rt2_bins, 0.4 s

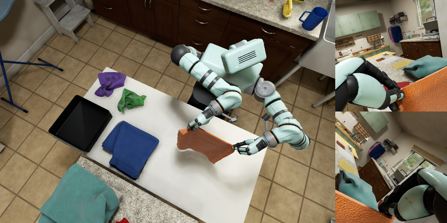R 550 -30 1247, 46 -29 -84, 72 -43 55, 0, tips 10 40 103, 17 34 102, 2 45 108. L 540 158 1244, 18 -62 -77, -93 15 -34, 0, tips 18 -38 104, 18 -44 106, 5 -26 98. Base. Camera 806 -24 2014, -34 -16 -93, -46 89 1

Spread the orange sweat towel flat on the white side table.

0 165 125 126 125 123 136 255 128 128 128 128 128 128 128 128 128 166 124 126 127 115 129 255 128 128 128 128 128 128 128 128 128 128 128 128
